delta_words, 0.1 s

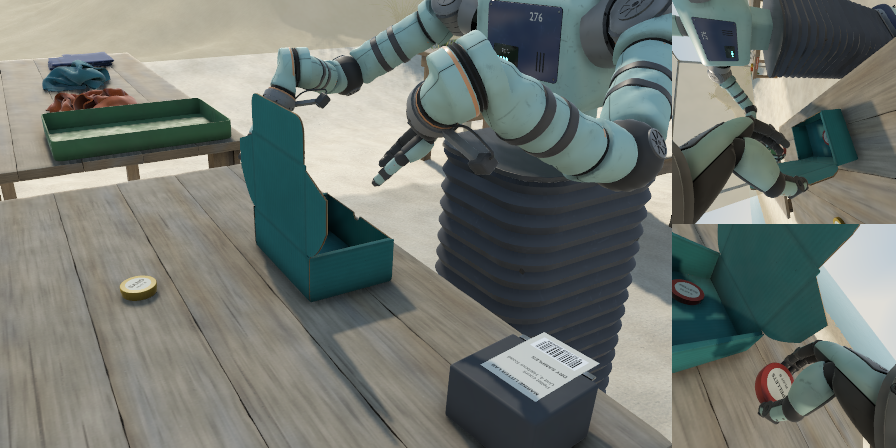R -135 388 1127, -1 100 0, -65 -1 -76, 50, tips 13 9 105, 17 72 105, 3 72 105. L 66 261 741, -61 77 20, -32 0 -95, 44, tips 13 -11 104, 18 -67 106, 3 -67 105. Base. Camera 505, 0 41 91, 100 -1 0

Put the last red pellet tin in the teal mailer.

R right 37 up 1 near 35 ccw 9 close 15t501516498i500490499m500494499 L right 0 tipaway 0 open 1t500500500i500500500m500500500 B500500500
